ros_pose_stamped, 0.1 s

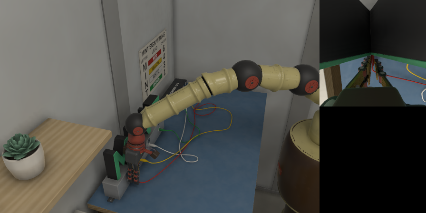R 833 245 54, 12 -3 -99, -20 -98 0, 10. Base. Camera 572 1056 909, 15 -84 -52, -99 -15 -4
pose: {position: {x: 0.8335, y: 0.2445, z: 0.0540}, orientation: {x: 0.993, y: -0.102, z: 0.060, w: 0.008}}
gripper: {position: 0.0104}
base: {forward: 0.0000, left: 0.0000, turn_left: 0.000}

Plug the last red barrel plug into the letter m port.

pose: {position: {x: 0.8416, y: 0.2430, z: 0.0555}, orientation: {x: 0.992, y: -0.102, z: 0.069, w: 0.007}}
gripper: {position: 0.0002}
